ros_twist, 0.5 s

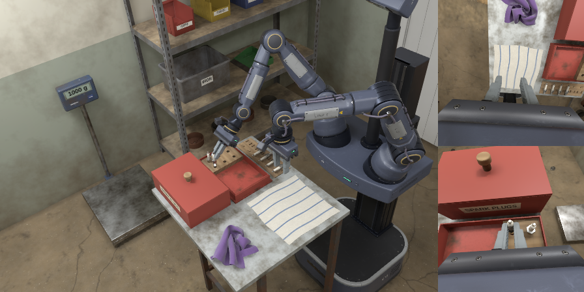R 536 -367 95, 69 1 -72, 1 -100 0, 10. L 514 37 309, 0 0 -100, 0 -100 0, 36. Base. Camera 1198 813 1301, -38 -66 -65, -82 57 -9

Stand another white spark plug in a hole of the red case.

right_twist: {linear: {x: -0.001, y: 0.000, z: -0.019}, angular: {x: 0.00, y: 0.00, z: 0.00}}
right_gripper: {position: 0.000}
left_twist: {linear: {x: 0.000, y: 0.000, z: 0.000}, angular: {x: 0.00, y: 0.00, z: 0.00}}
left_gripper: {position: 0.036}
cmd_vel: {linear: {x: 0.000, y: 0.000}, angular: {z: 0.000}}
